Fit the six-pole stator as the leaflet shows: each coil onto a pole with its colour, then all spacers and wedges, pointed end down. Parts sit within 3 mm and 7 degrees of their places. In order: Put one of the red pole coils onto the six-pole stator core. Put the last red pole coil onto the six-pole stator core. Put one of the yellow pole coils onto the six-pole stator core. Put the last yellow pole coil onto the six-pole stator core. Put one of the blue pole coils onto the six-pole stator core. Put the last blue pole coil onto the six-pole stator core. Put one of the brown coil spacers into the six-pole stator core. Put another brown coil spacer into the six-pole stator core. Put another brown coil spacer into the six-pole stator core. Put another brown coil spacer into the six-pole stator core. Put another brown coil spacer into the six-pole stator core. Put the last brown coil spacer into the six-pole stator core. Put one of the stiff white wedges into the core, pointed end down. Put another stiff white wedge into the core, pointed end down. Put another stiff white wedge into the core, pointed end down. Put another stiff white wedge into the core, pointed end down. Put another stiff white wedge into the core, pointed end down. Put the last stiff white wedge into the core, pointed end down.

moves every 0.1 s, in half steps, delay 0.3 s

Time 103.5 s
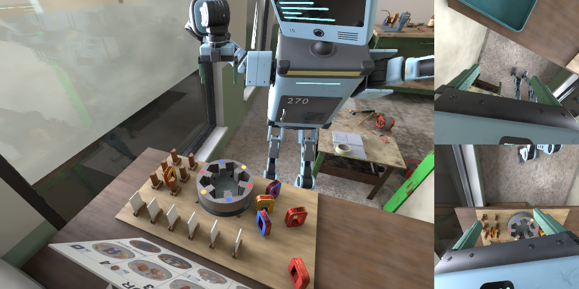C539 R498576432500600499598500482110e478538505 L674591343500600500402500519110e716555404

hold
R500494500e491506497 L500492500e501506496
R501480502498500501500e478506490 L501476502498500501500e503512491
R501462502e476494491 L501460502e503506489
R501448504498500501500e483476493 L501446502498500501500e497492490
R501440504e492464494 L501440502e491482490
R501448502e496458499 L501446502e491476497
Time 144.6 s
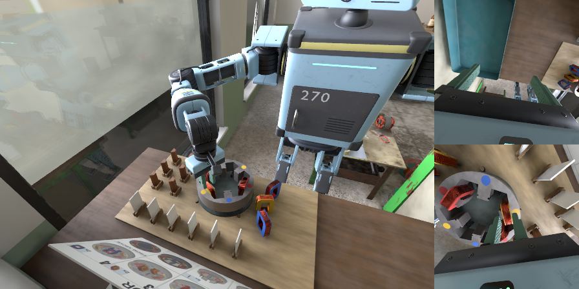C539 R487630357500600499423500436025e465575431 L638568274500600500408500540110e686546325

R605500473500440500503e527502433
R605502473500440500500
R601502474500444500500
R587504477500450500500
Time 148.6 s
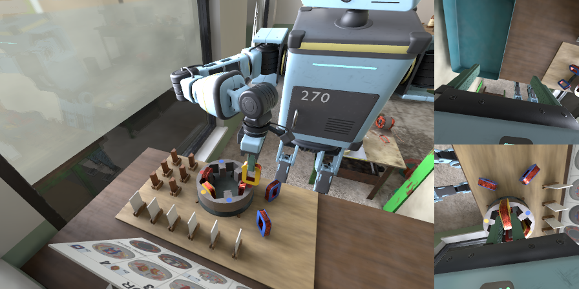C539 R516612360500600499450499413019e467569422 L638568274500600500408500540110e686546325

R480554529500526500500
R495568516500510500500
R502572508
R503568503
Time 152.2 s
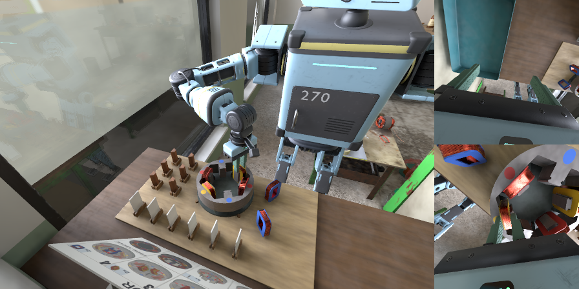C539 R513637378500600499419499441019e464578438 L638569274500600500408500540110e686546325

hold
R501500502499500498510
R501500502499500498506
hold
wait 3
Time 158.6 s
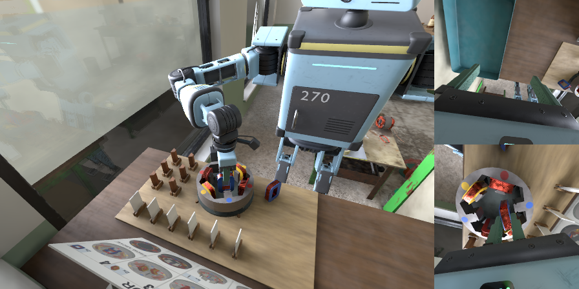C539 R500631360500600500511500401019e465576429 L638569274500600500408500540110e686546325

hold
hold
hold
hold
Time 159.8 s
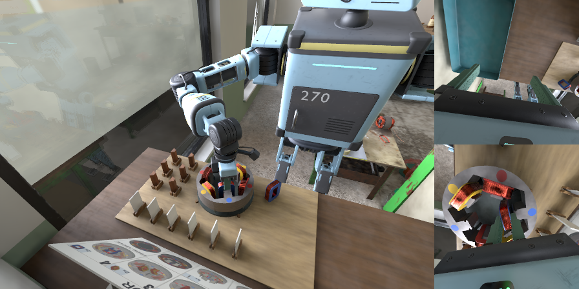C539 R501637359500600499512499401019e466578428 L638569274500600500408500540110e686546325

R501500491
R501500489
R501500489
R501498489
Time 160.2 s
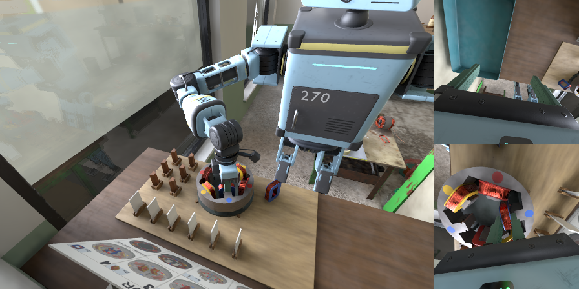C539 R501637357500600499512499401019e467579427 L638569274500600500408500540110e686546325

R501498489
R501498489
R501498489
R503498489
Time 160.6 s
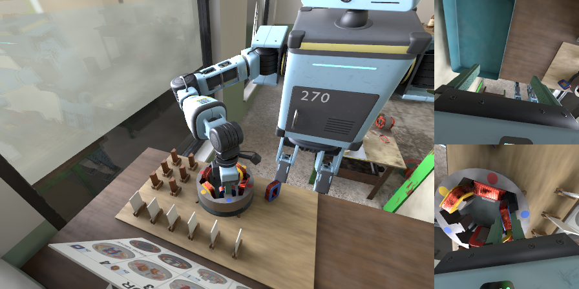C539 R501637354500600499512499401019e467579425 L638569274500600500408500540110e686546325

R503498491
R501498491
R501498491
R501498491
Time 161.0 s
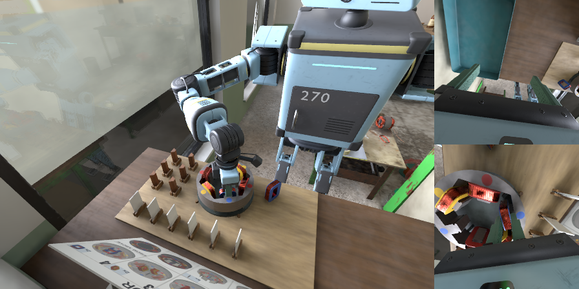C539 R501637352500600499512499401019e468579423 L638569274500600500408500540110e686546325

R500498494
hold
hold
hold
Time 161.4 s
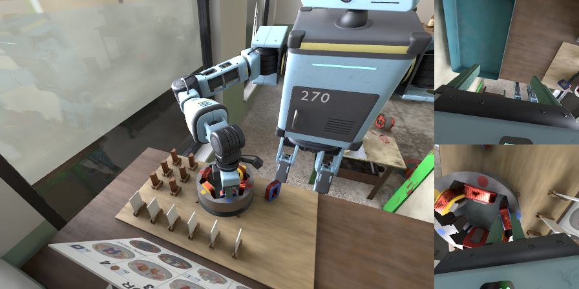C539 R501637350500600499512499401019e469579421 L638569274500600500408500540110e686546325

hold
hold
R500500500500500500510
R500500500500500500506
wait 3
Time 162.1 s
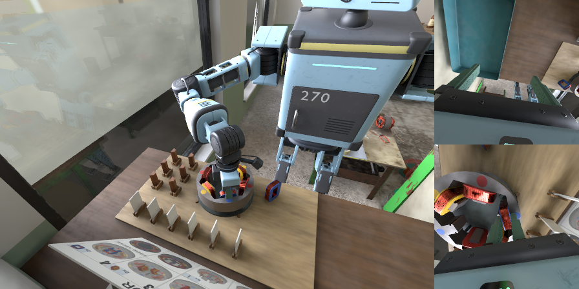C539 R501637350500600498512498401028e469579421 L638569274500600500408500540110e686546325

hold
R500486500
R503468501
R513458502500494500500
R529460505500488500500
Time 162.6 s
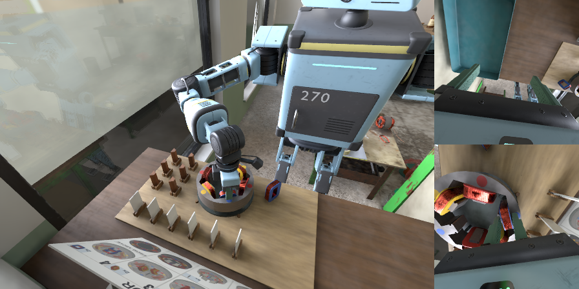C539 R501636350500600499512499401025e469579421 L638569274500600500408500540110e686546325

R554476512500482500500
R575492518502474499500
R588502520502468499500
R593502521500466500503e519502462
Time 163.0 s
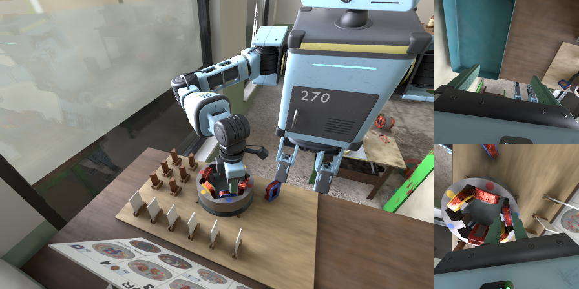C539 R508628352500600498520498402025e469576419 L638569274500600500408500540110e686546325

R593502521500466500500
R588502520500468500500
R575506518502474499500
R557510515502480499500
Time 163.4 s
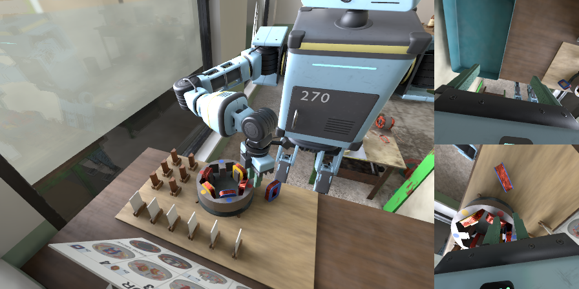C539 R527629356500600499543499410028e473577412 L638569274500600500408500540110e686546325

R535516510500486500500
R516518503
R506512500
hold
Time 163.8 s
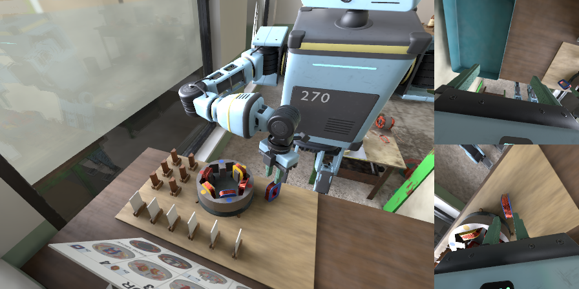C539 R540631359500600499557499418028e478580405 L638569274500600500408500540110e686546325

hold
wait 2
R500514500
R500528500
R500532500502500499500
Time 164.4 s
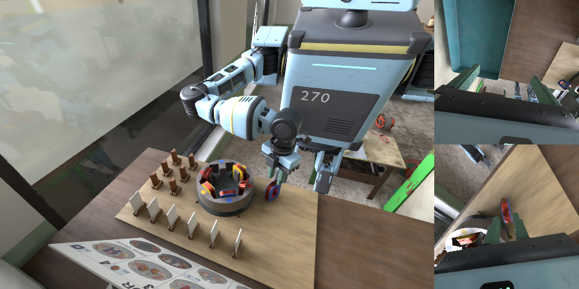C539 R541632359500600499558499418028e478580405 L638569274500600500408500540110e686546325

R499528498
R499516498
hold
hold
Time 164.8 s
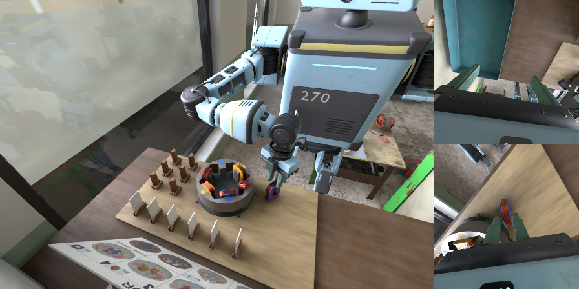C539 R541638359500600500557500418028e479583405 L638569274500600500408500540110e686546325

R500500500500500500482
hold
hold
hold
hold
